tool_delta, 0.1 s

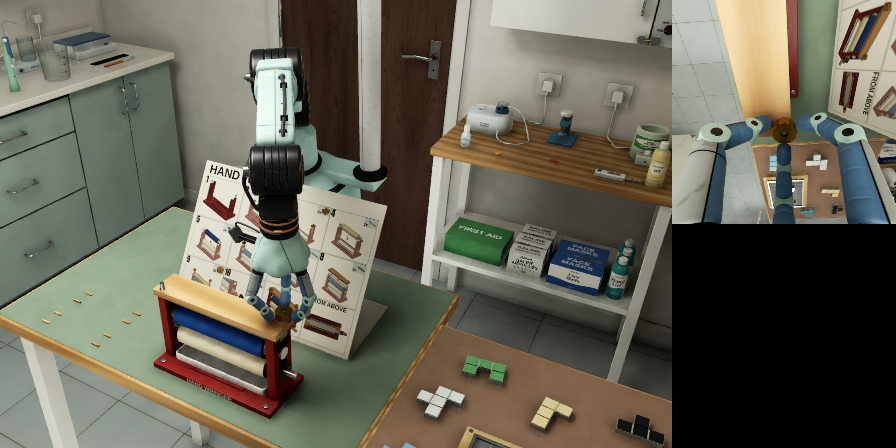R -77 636 829, 1 100 0, 89 -1 46, 34, tips 0 -25 146, 22 12 146, -22 13 146. Base. Camera 816, 1 50 87, 100 -1 0

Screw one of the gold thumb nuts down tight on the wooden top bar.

R500500500500500444499t500501500i500500500m500500500 B500500500
